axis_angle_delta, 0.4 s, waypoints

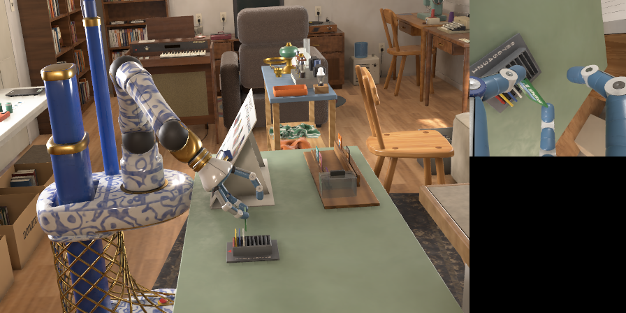R 352 -555 125, 67 -19 -72, 28 -83 48, 55, tips 0 -37 147, 29 17 146, -31 18 147. Base. Camera 212 -1922 721, 8 94 -32, 99 -10 -6

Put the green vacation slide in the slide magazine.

position: 0.3 0.0 -1.2; rotation: 0.26 -0.37 0.89 1.1; gripper: 5.3; thumb: 0.0 0.1 0.0; index: 0.0 0.0 0.0; middle: 0.1 -0.2 0.0
base: 0.0 0.0 0.0
